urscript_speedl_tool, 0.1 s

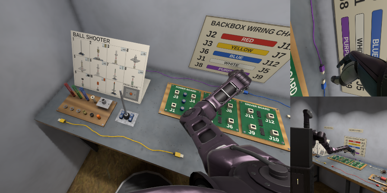R 481 522 469, 64 76 6, 2 -9 100, 16, tips 12 19 105, 13 59 105, 5 36 63, -8 34 55, -18 33 50. Base. Camera 1423, 0 81 59, 100 0 0

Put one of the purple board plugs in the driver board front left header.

speedl(in_tool([0.040, 0.034, 0.074, -0.17, 0.02, -0.08]), a=5)
rq_move(205)
set_thumb([0.000, 0.000, 0.000])
set_index([0.000, 0.000, 0.000])
set_middle([0.000, 0.000, 0.000])
set_ring([0.000, 0.000, 0.000])
set_little([0.000, 0.000, 0.000])
set_base([0.000, 0.000, 0.00])
